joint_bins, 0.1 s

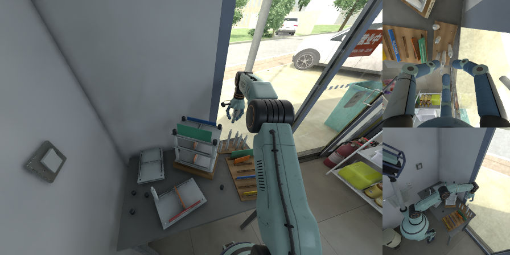R joints 25 47 45 3 82 9, 587 -274 262, -1 0 -100, 82 -57 -1, 29, tips 0 -22 146, 19 11 147, -19 11 146. Torso joints 286. Base. Camera 53 183 747, 72 -24 -65, -31 -95 0

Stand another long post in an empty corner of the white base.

128 136 125 128 124 127 52 128 128 128 128 128 128 128 128 128 128 128 128 128
